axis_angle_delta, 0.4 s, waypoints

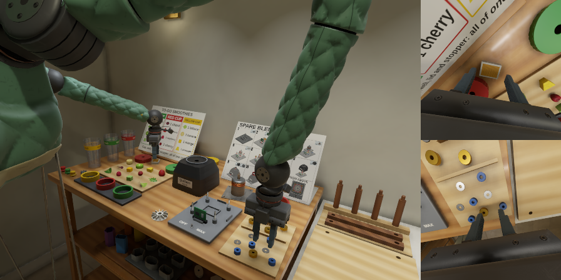R 281 -657 71, 0 1 -100, -31 -95 -1, 33. L 841 -31 50, 0 0 -100, -95 -30 0, 64. Base. Camera -314 -654 524, 93 25 -28, 27 -96 3

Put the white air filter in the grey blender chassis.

right position: -1.2 -2.6 -1.5; rotation: -0.92 0.38 0.11 0.2
left position: 0.1 0.1 -0.1; rotation: 0.01 -0.06 1.00 0.9
